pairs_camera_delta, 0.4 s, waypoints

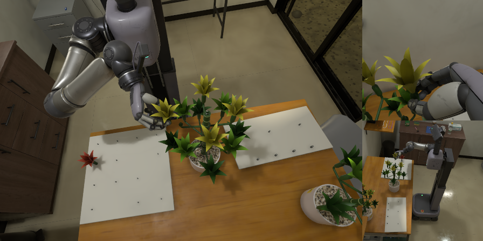R -36 -3 458, 85 45 27, -35 87 -34, 6, tips 13 29 104, 20 48 106, 6 49 104, -9 36 47. Base. Camera 807, -9 -47 -88

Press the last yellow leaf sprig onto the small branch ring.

position x=+20 y=-3 z=+6 rotation rx=-1.8 ry=-2.3 rz=-6.8 grip=-6 thumb thumb_x=+1 thumb_y=+8 thumb_z=-2 index index_x=-1 index_y=-5 index_z=-2 middle middle_x=+0 middle_y=-3 middle_z=-1 ring ring_x=+0 ring_y=-1 ring_z=+1 | base forward=+0 left=+0 turn_left=+0.0
